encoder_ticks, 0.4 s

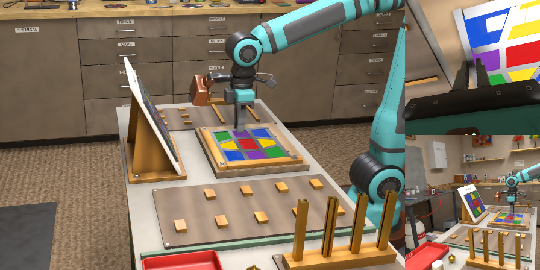R joints 15 -10 121 0 69 1, 515 -125 17, 1 0 -100, 28 96 0, 15. Camera 1216 969 571, -43 -80 -41, -89 46 1
2223,1933,3426,2050,2829,2056,15

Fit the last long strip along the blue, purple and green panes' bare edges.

2216,1933,3426,2049,2828,2063,15
